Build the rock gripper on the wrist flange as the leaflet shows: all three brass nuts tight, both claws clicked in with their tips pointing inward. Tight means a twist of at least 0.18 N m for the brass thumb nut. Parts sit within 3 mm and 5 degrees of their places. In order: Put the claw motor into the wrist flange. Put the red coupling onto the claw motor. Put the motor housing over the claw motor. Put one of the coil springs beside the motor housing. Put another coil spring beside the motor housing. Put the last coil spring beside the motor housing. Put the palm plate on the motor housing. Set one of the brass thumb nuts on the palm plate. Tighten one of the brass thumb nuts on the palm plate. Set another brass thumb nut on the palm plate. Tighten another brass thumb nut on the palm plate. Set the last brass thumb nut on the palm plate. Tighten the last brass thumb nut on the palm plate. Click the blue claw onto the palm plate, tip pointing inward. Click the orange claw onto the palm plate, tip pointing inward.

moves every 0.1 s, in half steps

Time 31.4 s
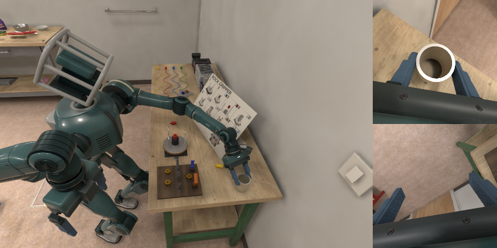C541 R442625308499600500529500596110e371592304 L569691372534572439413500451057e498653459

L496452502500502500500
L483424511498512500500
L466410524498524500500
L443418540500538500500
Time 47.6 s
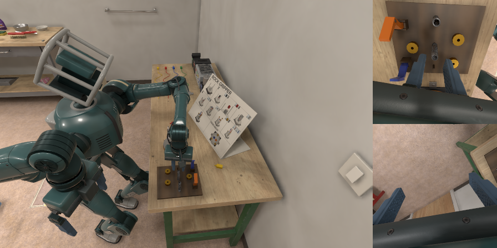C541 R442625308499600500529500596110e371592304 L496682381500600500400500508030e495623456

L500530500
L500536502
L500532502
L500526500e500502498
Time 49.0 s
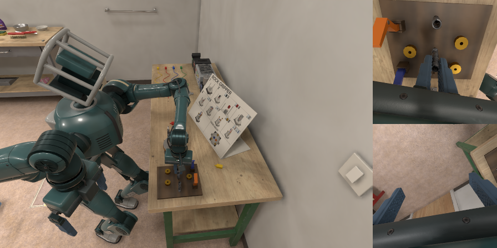C541 R442625308499600500529500596110e371592304 L496687381500600500400500508012e495625456

L507426543500474500500
L511432569500458500500
L512444585500446500500
L513450595500438500500
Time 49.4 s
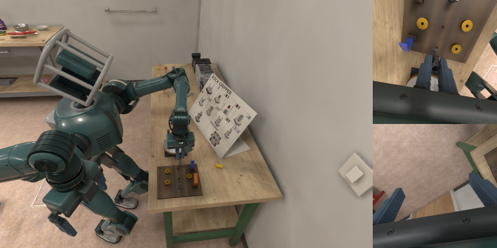C541 R442625308499600500529500596110e371592304 L498673394500600500402500480012e494617469

L513454595502438500500
L515452595502438502500
L515452595502440502500e470476586
L515454595502440500500
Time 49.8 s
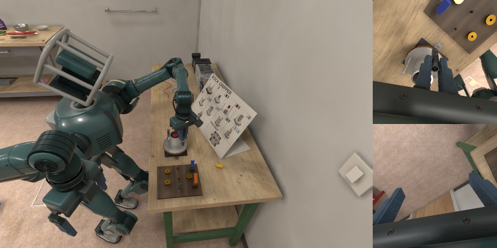C541 R442625308499600500529500596110e371592304 L501663413500600500420500440012e490613488

L513456593502442500500
L512462579500450500500
L511470567500458500500
L507494543502474500500
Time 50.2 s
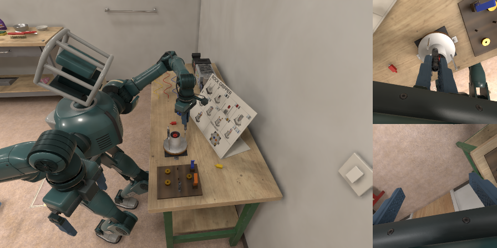C541 R442625308499600500529500596110e371592304 L503655430500600499447499415012e483611502

L502516520502488500500
L502522504
L500518500
L500510500500500500500
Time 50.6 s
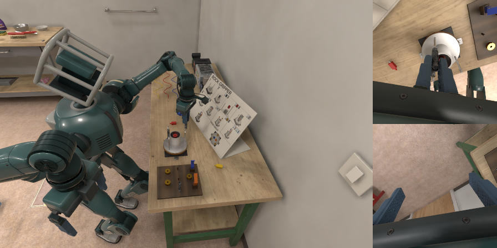C541 R442625308499600500529500596110e371592304 L504658433500600500452500412012e483613504

hold
hold
hold
L502502498
L502504498
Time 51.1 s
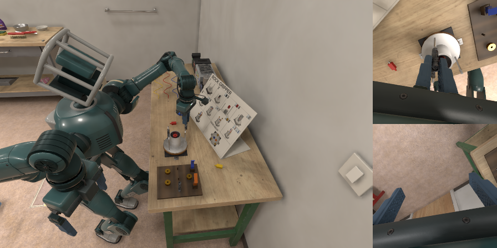C541 R442625308499600500529500596110e371592304 L504659433500600500452500412012e483613504

L502508498
L500510498
L500510500
L500510500
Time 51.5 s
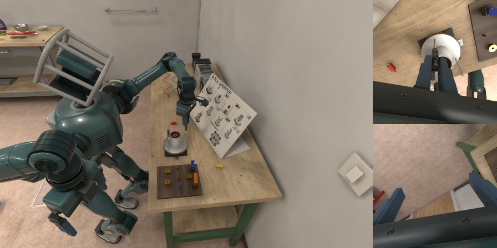C541 R442625308499600500529500596110e371592304 L504661433500600500452500412012e483614504

L500512500
L500512500
L500500500
hold
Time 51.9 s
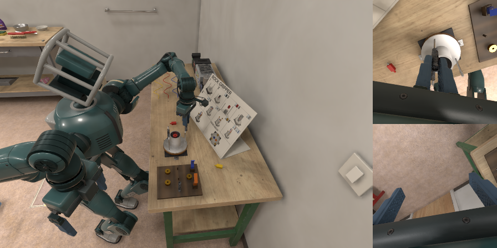C541 R442625308499600500529500596110e371592304 L504661433500600500452500412012e483614504

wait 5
L500502500
L500506500
L500510500
L500514500
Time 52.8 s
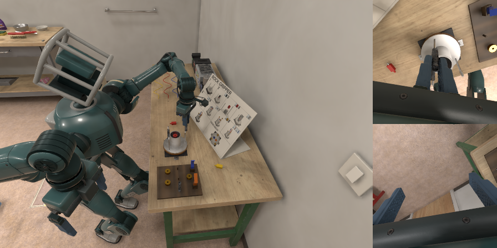C541 R442625308500600500529500596110e371592304 L504661433501600500452500412012e483614504

hold
L502500500
hold
hold
hold
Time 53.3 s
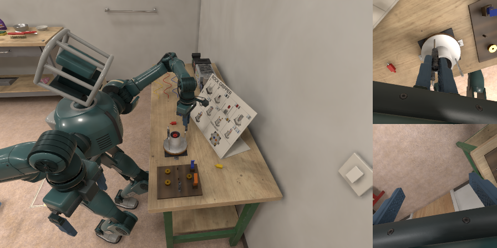C541 R442625308499600500529500596110e371592304 L504661433500600500452500412012e483614504

hold
hold
L498492500
L498484500
L500488500
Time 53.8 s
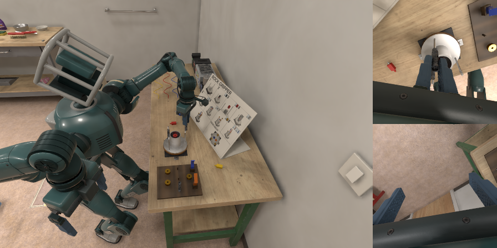C541 R442625308499600500529500596110e371592304 L504659433500600500452500412012e483614504

L500500500
hold
L500502500
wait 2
L500502500
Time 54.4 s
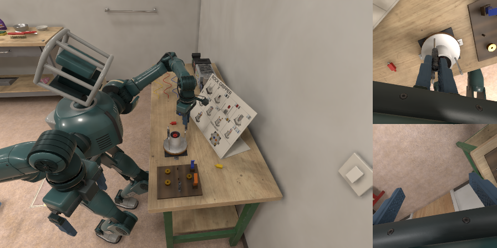C541 R442625308499600500529500596110e371592304 L504659433500600500452500412012e483614504

L500506500
L500510500
L500512500
L500512500
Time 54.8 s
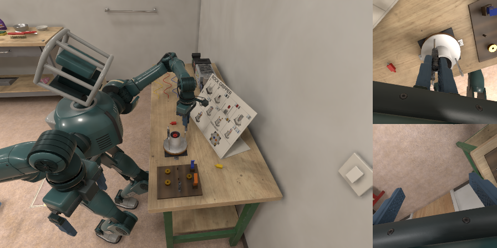C541 R442625308499600500529500596110e371592304 L504661433500600500452500412012e483614504

L500514500
L500516500
L502500500
hold
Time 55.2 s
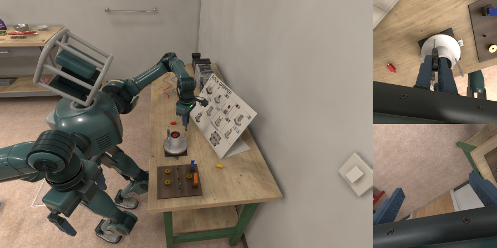C541 R442625308500600500529500596110e371592304 L504661433500600500452500412012e483614504

hold
L498500500
hold
hold
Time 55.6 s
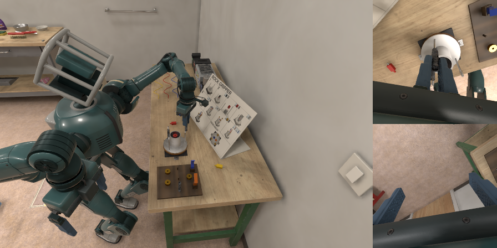C541 R442625308500600500529500596110e371592304 L504661433500600500452500412012e483614504

hold
L500504500
L500506500
L500510500
hold
L500508500
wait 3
L498506500
L500506502
L500508502500500502500
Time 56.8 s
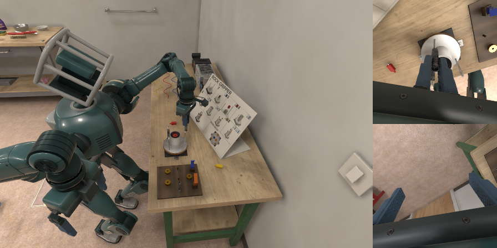C541 R442625308500600500529500596110e371592304 L504661433501600500452500412012e483614505

L502508502
L502506500
hold
L502508498
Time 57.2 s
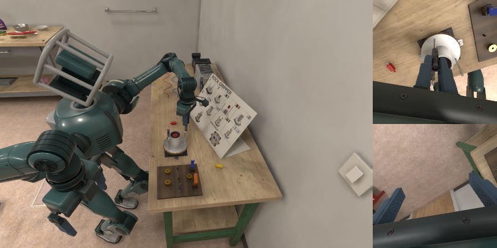C541 R442625308500600500529500596110e371592304 L504661433500600500452500412012e483615504

hold
L500508496
hold
L498506496
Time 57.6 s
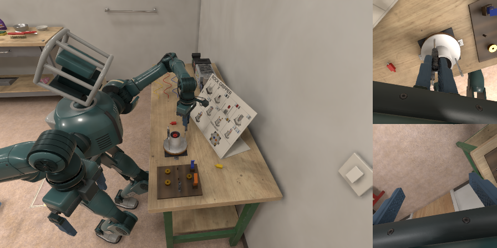C541 R442625308500600500529500596110e371592304 L504661433500600501452500412012e484614504

L496506498
hold
L496508502
L496506504
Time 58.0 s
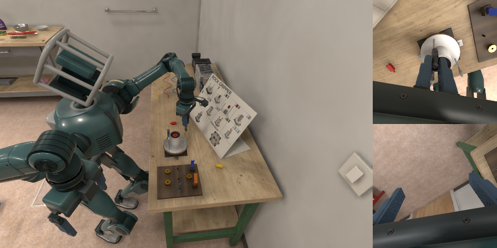C541 R442625308500600500529500596110e371592304 L504661432501600500452500412012e483614504

hold
L500508506
hold
L502508506
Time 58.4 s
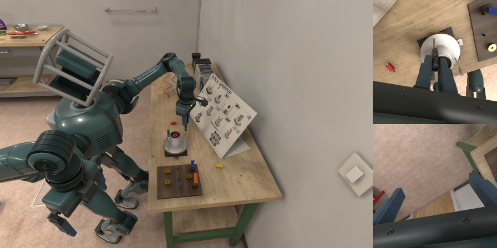C541 R442625308500600500529500596110e371592304 L504661433500600499452499412012e483615505

L504508506
hold
L502502500
L502502498
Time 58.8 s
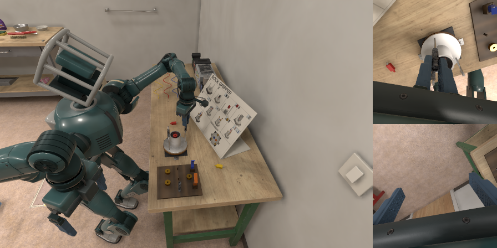C541 R442625308500600500529500596110e371592304 L504662433499600500452499412012e483615505

L500504498500500500500
L500506498498500502500
L500506500
L500506500
